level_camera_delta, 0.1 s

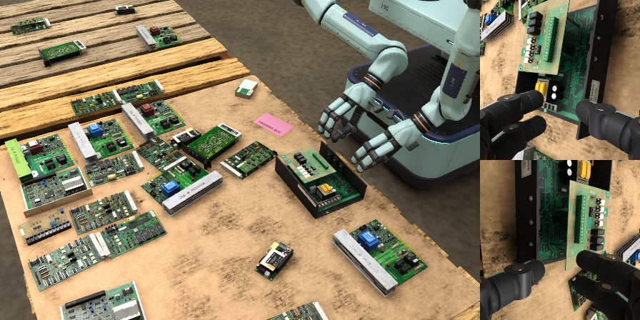R 292 868 1094, -58 74 -34, -67 -67 -32, 32, tips 0 -28 177, 15 27 178, -15 27 178. L 363 869 956, -70 71 -9, 56 63 53, 32, tips 0 28 177, 15 -27 178, -15 -26 178. Camera 980, 1 67 74, 100 -1 0

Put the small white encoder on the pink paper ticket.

R493492510498505500509t500494500i500506500m500505500 L505491499501500499508t500505500i500495500m500495500
